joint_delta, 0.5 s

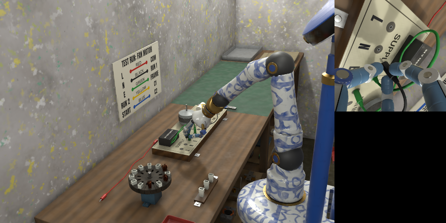R joints 43 5 20 128 55 17 -72, 522 -132 92, 65 0 -76, 76 -1 65, 12, tips 0 -21 146, 12 0 144, -9 0 143. Torso joints 404. Base. Camera -85 1209 866, 42 -81 -41, -90 -44 -6

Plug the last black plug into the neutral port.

R498513508499518487483488i481499490m517498491 B500500500
